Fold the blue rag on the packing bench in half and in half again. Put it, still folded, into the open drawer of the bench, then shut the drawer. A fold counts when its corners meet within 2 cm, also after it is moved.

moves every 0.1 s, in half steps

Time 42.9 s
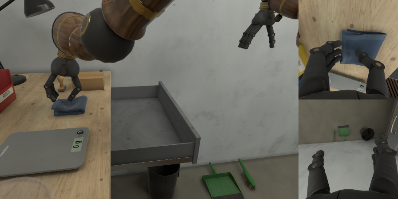C524 R626528479500600500401500484126t500425645i523574647m500574647r477574647e639498398 L420569415477597495595524520034t500527645i523475647m500475646r477475646e479507345

L496466499
L500458498504492501500
L505458497508482500500
L511468498513474499500
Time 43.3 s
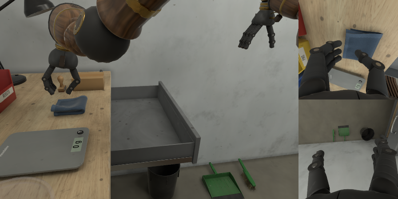C524 R626529479500600500401500484126t500425645i523574647m500574647r477574647e639498398 L420561415477597496594523526034t500527645i523475647m500475646r477475646e477506343

L515482499513468499500
L516490500515466499500
L516494500515468499500
L516496500515468499500
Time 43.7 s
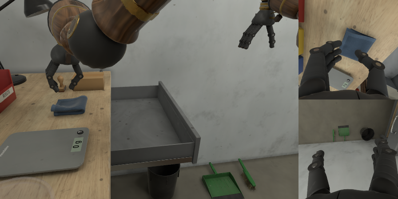C524 R626529479500600500401500484126t500425645i523574647m500574647r477574647e639498398 L423558415477597501584519550034t500527645i523475647m500475646r477475646e476508338

L517496498515468499500
L517496498515468499500
L516496500513466499500
L516496500513466499500
